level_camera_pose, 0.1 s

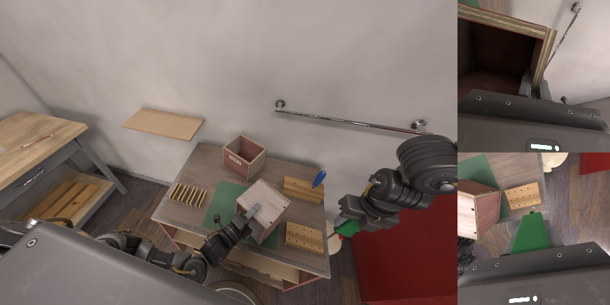R 355 514 190, 0 100 1, 96 1 -29, 42. L 107 610 287, 73 0 69, 0 -100 0, 11. Base. Camera 806, 0 73 69, 100 0 0
R589628297500600501596501471042 L527652322573500569500400500011 B500500500

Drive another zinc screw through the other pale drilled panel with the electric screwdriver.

R581615299500600501596501471032 L527653322573499568500400499000
